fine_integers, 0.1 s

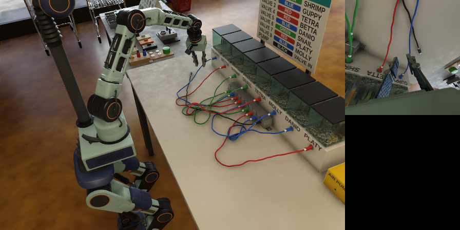R 590 322 137, 21 26 -94, -78 63 0, 30. Base. Camera 61 -988 929, 19 75 -63, 94 -32 -10
59032,32202,13715,-12233,25522,2076,2968,0,0,0

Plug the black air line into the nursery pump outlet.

57840,37514,10735,-13324,24981,2339,2969,9,1,1
